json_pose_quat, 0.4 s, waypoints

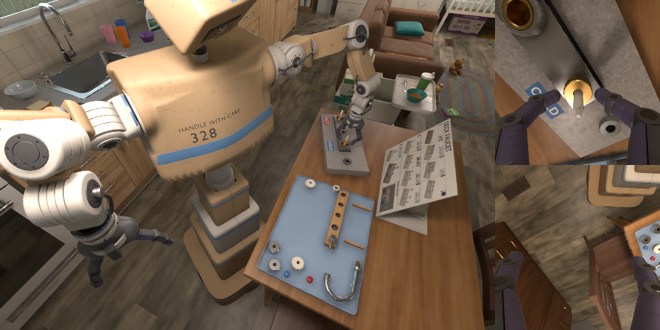R 296 -336 1163, 0 0 -100, 0 100 0, 126, tips 0 -74 146, 0 74 147. L 127 643 838, 0 0 -100, 95 31 0, 41, tips 0 29 145, 0 -28 146. Base. Camera 577 -229 1663, -55 35 -76, 56 83 -2
{"right": {"position": [0.296, -0.336, 1.163], "rotation": [0.001, 0.000, -1.000, 0.002], "gripper": 0.126, "thumb": [0.000, -0.074, 0.146], "index": [0.000, 0.074, 0.147]}, "left": {"position": [0.127, 0.643, 0.838], "rotation": [0.003, -0.589, -0.808, 0.000], "gripper": 0.041, "thumb": [0.000, 0.029, 0.145], "index": [0.000, -0.028, 0.146]}, "base": [0.000, 0.000, 0.000]}

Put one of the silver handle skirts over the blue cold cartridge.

{"right": {"rotation": [0.001, 0.000, -1.000, 0.001]}, "left": {"position": [0.127, 0.643, 0.899], "gripper": 0.043, "thumb": [0.000, 0.030, 0.146], "index": [0.000, -0.030, 0.147]}}
